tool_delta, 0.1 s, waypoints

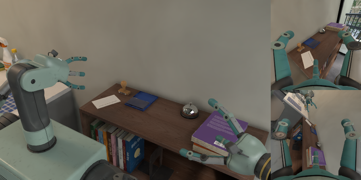R 176 424 503, -58 7 81, 76 -32 57, 142, tips 0 -82 147, 71 41 147, -71 41 147. L -237 484 973, 98 16 11, 16 -41 -90, 129, tips 0 73 147, 63 -36 147, -63 -36 147. Camera 689, -1 51 86, 100 2 0

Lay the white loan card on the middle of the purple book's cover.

R500500500 L494481515514480504487t500493500i496503500m504503500
